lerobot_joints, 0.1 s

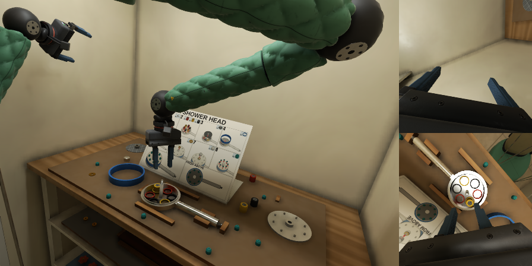R joints 80 78 -119 131 -115 70 -148, 436 -421 130, -12 -6 -99, -45 89 0, 40. L joints 13 -5 -29 136 -11 -73 65, 665 -44 473, 93 -31 -22, 0 58 -82, 110. Torso joints 924. Base. Camera -244 -488 486, 95 -6 -32, -2 -99 12
{"right_j1.pos": 80.3, "right_j2.pos": 78.3, "right_j3.pos": -119.0, "right_j4.pos": 130.7, "right_j5.pos": -114.9, "right_j6.pos": 70.0, "right_j7.pos": -148.5, "right_grip.pos": 36, "left_j1.pos": 13.3, "left_j2.pos": -4.9, "left_j3.pos": -29.1, "left_j4.pos": 136.0, "left_j5.pos": -10.9, "left_j6.pos": -73.0, "left_j7.pos": 64.8, "left_grip.pos": 100, "t1.pos": 923.7, "forward.pos": 0.0, "left.pos": 0.0, "turn_left.pos": 0.0}

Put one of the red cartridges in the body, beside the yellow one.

{"right_j1.pos": 81.5, "right_j2.pos": 86.3, "right_j3.pos": -117.0, "right_j4.pos": 131.0, "right_j5.pos": -111.7, "right_j6.pos": 71.2, "right_j7.pos": -151.0, "right_grip.pos": 36, "left_j1.pos": 13.4, "left_j2.pos": -4.9, "left_j3.pos": -29.1, "left_j4.pos": 135.9, "left_j5.pos": -10.9, "left_j6.pos": -73.1, "left_j7.pos": 64.8, "left_grip.pos": 100, "t1.pos": 923.6, "forward.pos": 0.0, "left.pos": 0.1, "turn_left.pos": 0.0}
